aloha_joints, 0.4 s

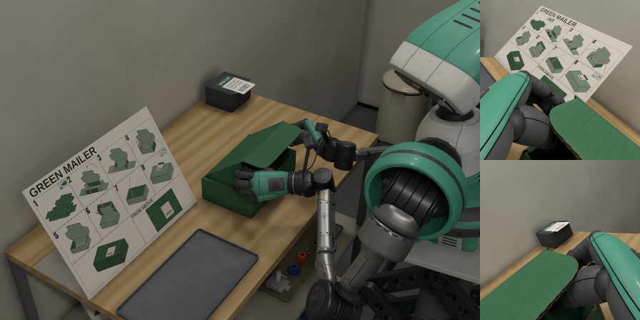R joints 24 30 -53 122 -45 -86 137, 521 -113 922, 88 24 -42, 36 -90 24, 0, tips 17 43 123, 18 59 128, 4 52 125, -12 46 120, -28 49 110. L joints 22 28 -52 123 -48 -85 136, 515 103 930, 88 -26 -40, -37 -90 -23, 0, tips 16 -44 122, 22 -60 126, 4 -55 124, -12 -52 120, -28 -53 109. Torso joints 234. Base. Camera -186 1189 1954, 44 -67 -60, -84 -54 -1
[0.391, 0.488, -0.903, 2.146, -0.830, -1.480, 2.371, 0.00, 0.016, -0.044, 0.122, 0.022, -0.060, 0.126, 0.004, -0.055, 0.124, -0.012, -0.052, 0.120, -0.028, -0.053, 0.109, 0.424, 0.524, -0.917, 2.130, -0.782, -1.500, 2.388, 0.00, 0.017, 0.043, 0.123, 0.018, 0.059, 0.128, 0.004, 0.052, 0.125, -0.012, 0.046, 0.120, -0.028, 0.049, 0.110, 0.234, 0.000, 0.000, 0.000]

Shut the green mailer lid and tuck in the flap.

[0.386, 0.499, -0.903, 2.140, -0.825, -1.466, 2.369, 0.00, 0.013, -0.060, 0.115, 0.020, -0.039, 0.117, 0.005, -0.053, 0.124, -0.012, -0.052, 0.120, -0.028, -0.053, 0.109, 0.420, 0.530, -0.918, 2.128, -0.773, -1.492, 2.379, 0.00, 0.011, 0.061, 0.115, 0.019, 0.031, 0.115, 0.004, 0.050, 0.124, -0.012, 0.045, 0.120, -0.028, 0.049, 0.110, 0.234, 0.000, 0.000, 0.000]
